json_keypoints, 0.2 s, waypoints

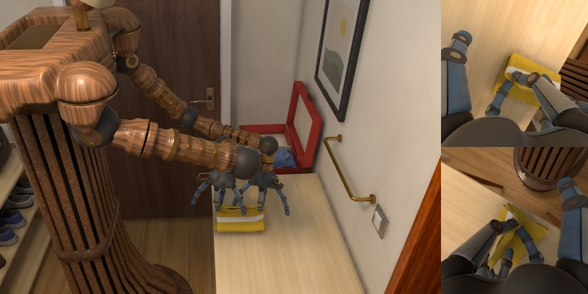R 427 74 156, -12 -32 -94, 31 89 -34, 2, tips 0 -4 179, 116 0 177, 1 17 175, -116 0 177. L 613 60 158, -11 -31 -94, -31 -89 33, 3, tips 0 5 179, 116 0 177, 0 -18 175, -116 0 177. Base. Camera 381 -1128 1341, 4 81 -58, 100 -5 -1
{"right": {"points": [441.0, 112.3, 269.4, 423.7, 64.5, 160.2, 430.5, 84.0, 152.8], "thumb": [0.0, -4.5, 178.8], "index": [115.8, 0.0, 177.1], "middle": [0.5, 17.0, 174.6], "ring": [-115.6, 0.0, 177.3]}, "left": {"points": [625.6, 96.9, 271.0, 609.2, 49.2, 161.6, 616.4, 69.9, 153.9], "thumb": [0.0, 5.2, 179.0], "index": [115.8, 0.0, 176.9], "middle": [-0.4, -17.6, 175.4], "ring": [-116.1, 0.1, 177.0]}, "base": [0.0, 0.0, 0.000]}

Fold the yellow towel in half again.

{"right": {"points": [442.3, 134.4, 254.2, 424.5, 83.3, 146.6, 430.5, 100.9, 139.2], "thumb": [0.0, 17.7, 163.4], "index": [115.4, 0.0, 177.2], "middle": [-0.4, -5.8, 160.9], "ring": [-115.5, 0.0, 177.4]}, "left": {"points": [628.2, 119.0, 255.3, 610.0, 67.8, 147.9, 616.1, 85.3, 140.3], "thumb": [0.0, -17.6, 162.6], "index": [115.9, 0.0, 176.6], "middle": [-0.1, 7.8, 159.3], "ring": [-115.7, 0.0, 177.1]}, "base": [0.0, -0.1, 0.000]}
